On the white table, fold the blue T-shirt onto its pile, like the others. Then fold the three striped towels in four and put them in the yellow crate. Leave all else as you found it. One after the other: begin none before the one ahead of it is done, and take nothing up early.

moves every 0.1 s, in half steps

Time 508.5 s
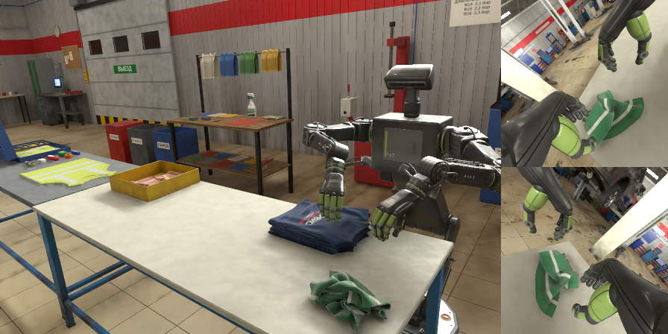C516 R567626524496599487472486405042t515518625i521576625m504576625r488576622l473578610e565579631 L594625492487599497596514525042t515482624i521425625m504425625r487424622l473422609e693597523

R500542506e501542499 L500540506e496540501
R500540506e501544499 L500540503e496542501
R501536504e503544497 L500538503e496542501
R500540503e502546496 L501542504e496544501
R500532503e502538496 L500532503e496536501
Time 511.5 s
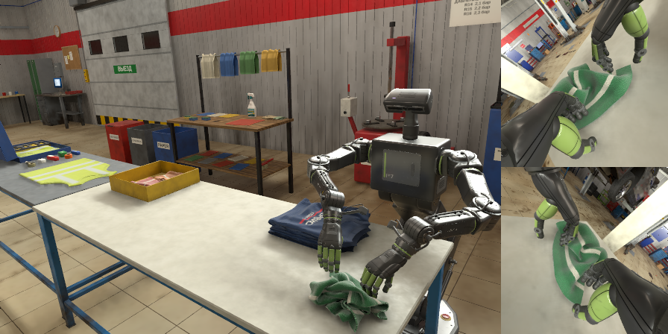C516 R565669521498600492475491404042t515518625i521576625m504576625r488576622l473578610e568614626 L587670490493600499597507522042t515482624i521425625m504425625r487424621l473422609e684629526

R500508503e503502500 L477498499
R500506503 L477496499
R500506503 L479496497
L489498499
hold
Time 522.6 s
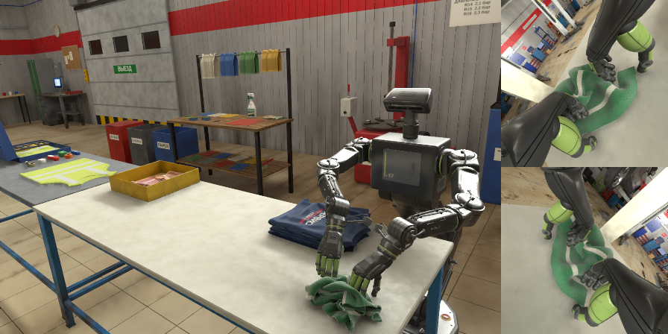C516 R563674517494600498465495406042t515517624i521574625m504574625r488573622l472574609e576616618 L579672488497599490598505521037t515479624i521427626m504428625r487428621l473427609e671627531

R497508497t503527494i500486497m500494498r500497500l501497500 L496506501t500496500i500507499m500505500r500505500l500505500
R497508497t504536489i500482496m500490498 L496506501t500501500i500502500m501500500r500505500l500505500
R499506496t503527490i499483496m500490498r500495500l500495500 L496506501t501488496i500508498m500503499r500505500
R500504497t502516494i499487497m500491499r500494500l500494500 L496506501t502474491i500513496m500506498r500504500l500503500
Rt501511496r500493500l500493500 Lt503470489i500516496m500507498l500502500
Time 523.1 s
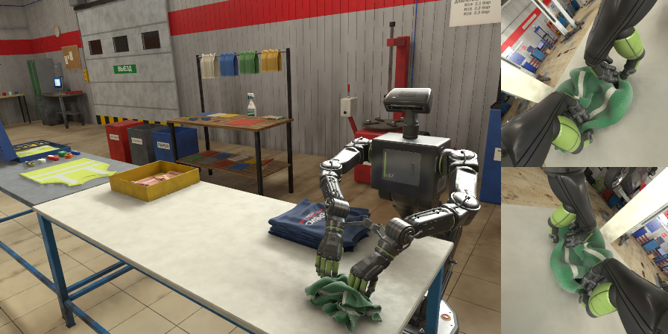C516 R563674515494600497465495406002t517545618i520562623m504562622r488566622l472568609e579617616 L577672488497599490598505522011t516463621i521438623m504435624r488436621l473434609e668626532

R500506503t501507498i500490498r500494500l500494500 Lt502483494i500510498r500502500l500502500
Rt500502500i500493499m500498501r500495500l500495500 Lt501494498i499506499m500503500r500503500l500503500
Rt500498501i500495499m500499501r500496500l500496500 Lt500498500i499504499m500502501r500504500l500504500
Rt499496502i500496499m500500501r500497500l500497500 Lt500502502i500503500r500504500l500504500
Rt499495503i500497500r500497500l500498500 Lt500504502i500502500m500500501r500503500l500503500
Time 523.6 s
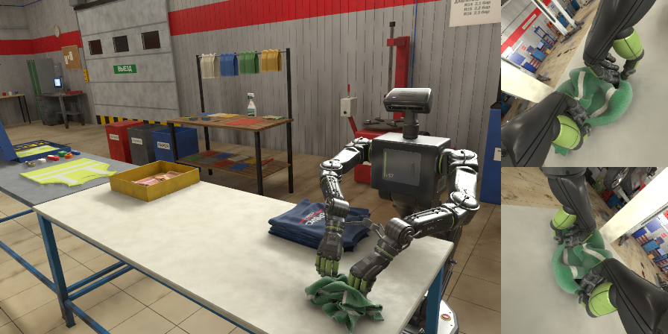C516 R563674515494600497465495406003t516542620i521560624m504560624r488559622l472560609e579617616 L577672488497599490598505521002t516457620i521440624m504440624r487440621l473439609e668626532

Rt500494503i500499501m500501501 Lt499505502i500501500r500503500l500502500
Rt500495502l500499500 Lt499505502l500502500
Rm500500501r500499500l500498500 Lt500505502i500499501m500499501
Rr500499500
Lr500501500
Rt500499500r500499500 Lm500500501r500502500l500501500
hold
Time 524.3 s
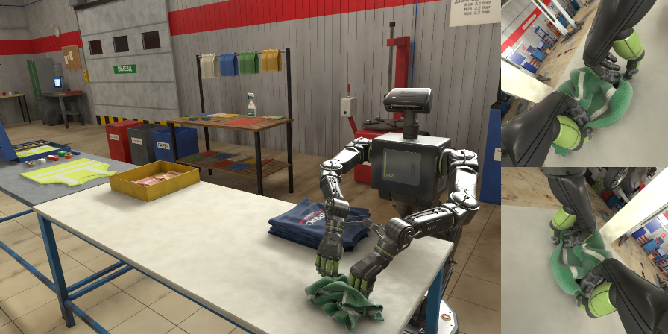C516 R563674515494600497465495406010t515535623i520559625m504560625r488555622l472558609e579617616 L577672488497599490598505521009t516465624i521441625m504440625r487444622l472442609e668626532

R500506503t501509497i500495498m500498499 L501504501t500491497i500504499m500502499
R499504501t502521492i500489496m500494498 L499504501t502479492i500511497m500506498
R500504500t504530485i500483493m501492496 L499502501t504470485i499517493m500509496
Rt504528486 L501502501l500501500
Rm500493497l500499500 Lt504473486i499516493m501507497r500501500l500502500
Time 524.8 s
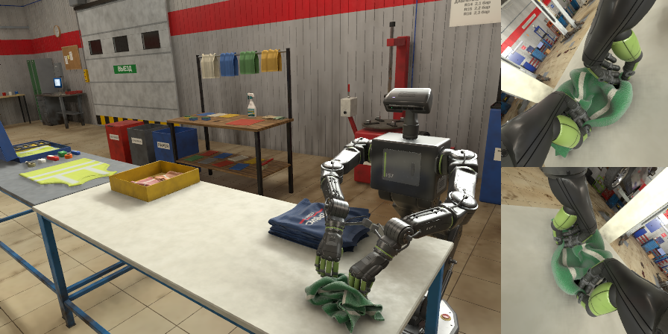C516 R562674515494600497465495406002t517541622i523557624m505558624r488555622l472557609e580617615 L576672488497599490598505521000t515458622i519443624m504444623r488445621l472443609e667626533

Rr500499500 Lt504473486i500517493
Rt502528486i497483493m500492497r500498500l500498500 Lt504473486m501507497r500501500l500502500
Rm501492497 Lt504472486i501518493m500508497r500501500
R501502504l500498500
Rt503528485i499481493m501492497r500499500 Lt504472485i500519492r500502500l500501500
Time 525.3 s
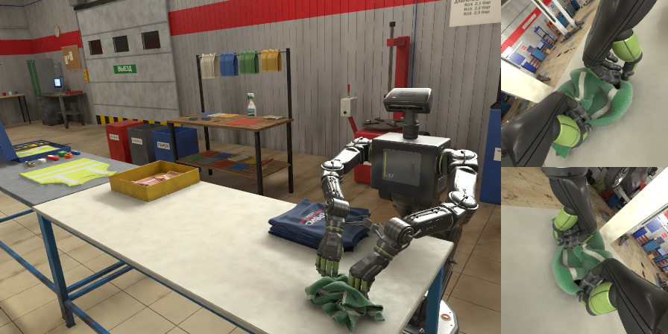C516 R563674515494600497465495406001t516542622i521558625m504556624r488553622l472555609e580617615 L576672488497599490598505522000t516456622i523442625m504445624r488447621l472445609e667626533

Rr500499500 Li497520492m501509497
Rm501491497r500499500l500499500 Ll500501500
Rt503530484i498481492r500498500 Lt504472485l500501500
Rl500499500 Li500520491r500501500l500501500
Ri496481492m500491496l500499500 Li501521491m501509496l500501500
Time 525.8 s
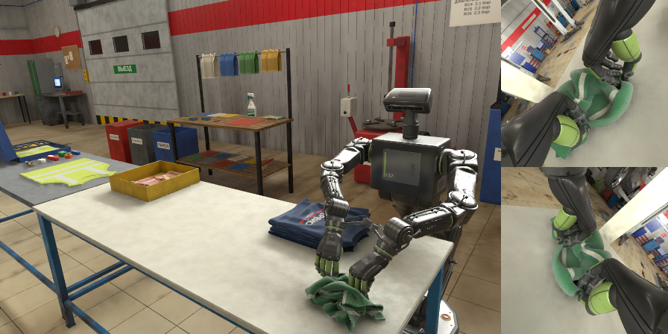C516 R562674515494600497465495406000t519541623i525556625m504555625r488551622l472553609e580617615 L576672488497599490598505521000t512457622i516442625m504445625r488449621l472447609e667626533

hold
hold
R497498508499500499500i502479491 L505498506503498500500t502471484i493518492m500510495r500501500l500501500
R494492514496500498500l500499500 L508492512504494502500
R492486518496500498500 L512486513504494504500t503471484
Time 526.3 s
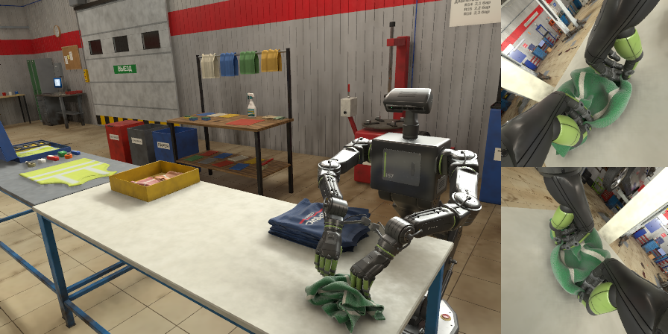C516 R562673516494600496465494406000t515542622i516558625m503553624r488551622l472552609e577616617 L577671489496600492597506524000t516456622i526445625m504445625r488450621l472448609e669626532

R495482518495500497500 L513482515504494504500
R496480517495500497500 L513480512504494504500i494518492e525494489
R496480517495500497500 L510480515502494506500
R495480518495500497500t504530484 L510482520502492506500m501510495r500501500
R493482522496498498500r500499500 L511484528502490506500t504471484
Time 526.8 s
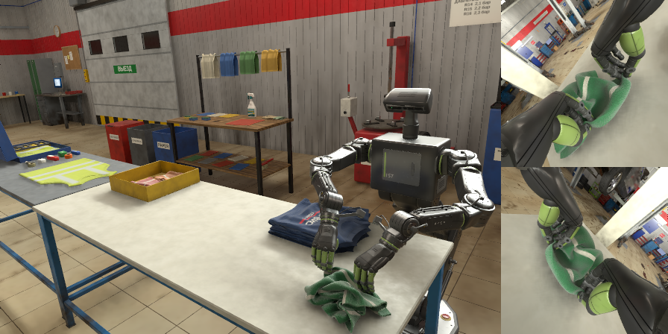C516 R560668519497600491465490407000t515542622i517558625m503554624r488551622l472552609e570614623 L580666493491599494595510531000t516456622i528446625m504445625r488450621l472448609e678626528

R492482524496498498500 L511484530502490506500
R492482524495498497500m502492496 L509484532502490506500
R492484524494498500500 L509486532504490504500
R492484524494498500500 L511486530504488504500l501501500
R492482524496496498500 L511484530502488506500
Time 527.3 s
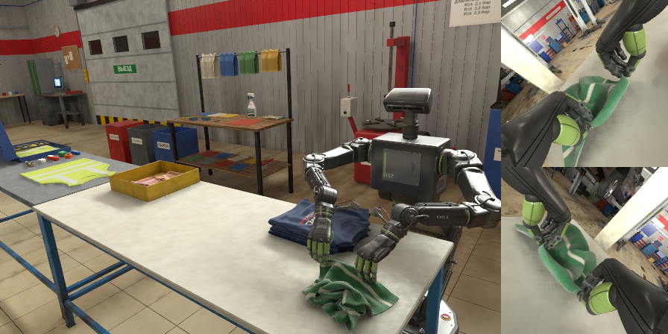C516 R557664525498599486467486407000t516542622i517558625m504554624r488550622l472552609e563613631 L583663500486599496590514541000t516456622i528446625m504445625r488451621l472449609e686627525

R492482524496496498500 L511484530502490506500
R492482524494498500500 L511484530502490506500
R493484522494498500500 L510486529501490504500
R496490514 L506490519500494503500
R500496506499500499500
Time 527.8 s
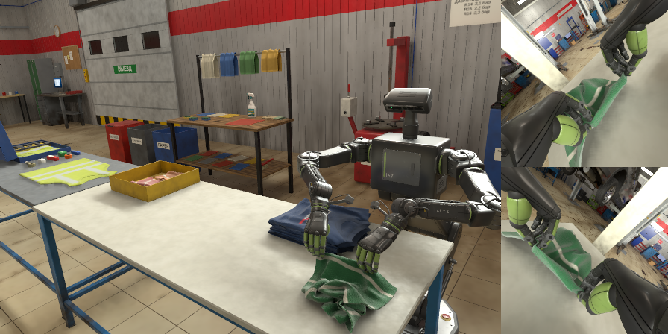C516 R556661529499598482469483406000t516542622i517558625m504554624r488550622l472552609e559612638 L584660507482598496586518548000t516456622i528446625m504445625r488451621l473449609e690627524

Lm501511495
hold
hold
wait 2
R491502511 L494502511500498500500
R483508520 L483508520
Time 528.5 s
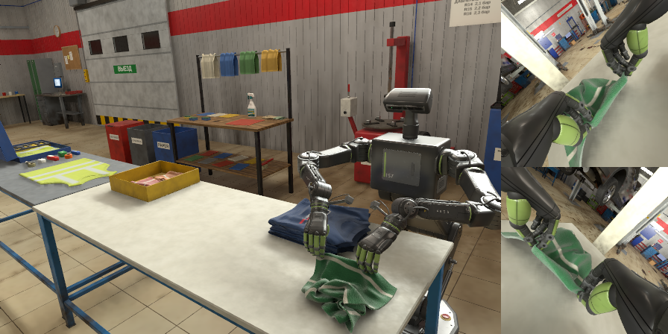C516 R555661530499598482469483407000t516542622i517558625m504554624r488550622l472552609e559612639 L584660507482598496585517549000t516456622i528446625m504445625r488451621l473449609e690628525

R479512524 L479512524500498500500
R480510523 L480510523
R480510523 L482510522500498500500e478502506
R482510522 L483510523e481502506
R482510522 L483508523499498501500e480506507
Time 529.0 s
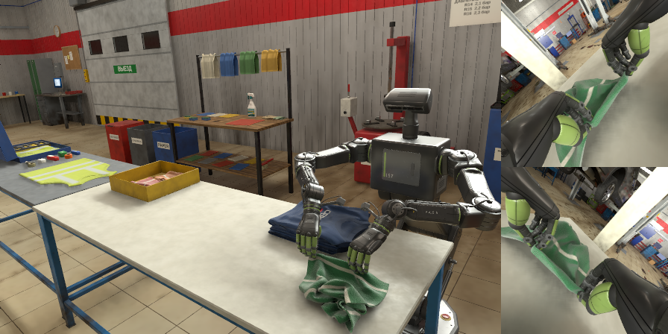C516 R549665536500598482469483407000t516542622i517558625m504554624r488550622l472552609e556614644 L578664513483598496585517550000t516456622i528446625m504445625r488451621l473449609e684629526

R482510522 L482510522500496500500e478506509
R482514522503500500500 L482512522501496499500
R485516519504500499500 L486514520502494496500
R485516516504500499500 L489516521502492496500
R486516515504500499500 L489516518501494499500
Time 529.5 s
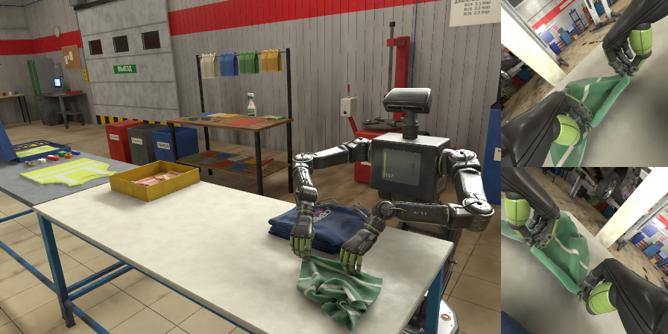C516 R544669540500599484469485406000t516542622i517558625m504554624r488550622l472552609e554616648 L574668518485599496582515555000t516456622i528446625m504445625r488451621l473449609e678631529

R492508512 L492510512501496499500
L500502506
hold
R503498500
hold
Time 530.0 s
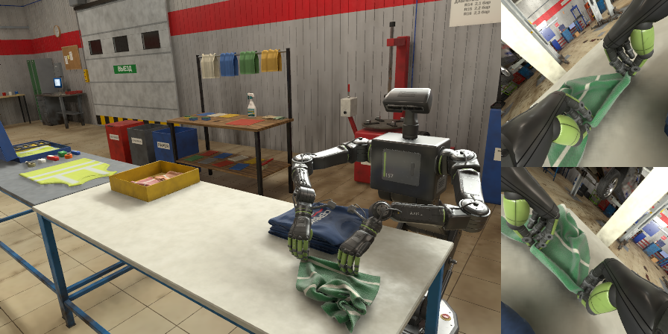C516 R543671542500599485469486406000t516542622i517558625m504554624r488550622l472552609e554617648 L573669520486599497581514556000t516456622i528446625m504445625r488451621l473449609e677632530

hold
R503498500
L501498499
R503498500
hold
hold
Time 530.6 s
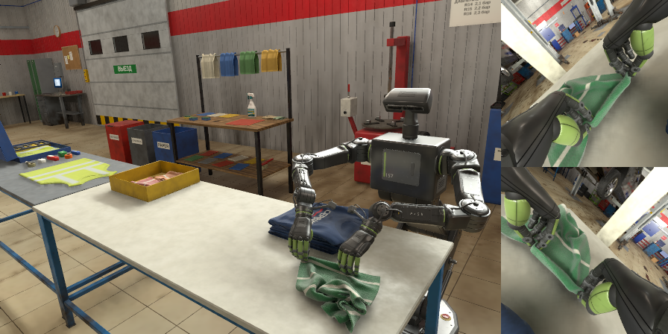C516 R543671541500599485469486406000t516542622i517558625m504554624r488550622l472552609e554617648 L573670520486599497581514556000t516456622i528446625m504445625r488451621l473449609e677632530

hold
L503496500t503475487i492514494m501508496r500498501l499497501
L503494500t501495497i493502498m500496499r499487502l498490501
L503492500t500519502i496485500m500485500r499476502l498481501
Lt502528503i499481500m500481500r500476499l500480500
L503494500t502529502i499481500m500484500
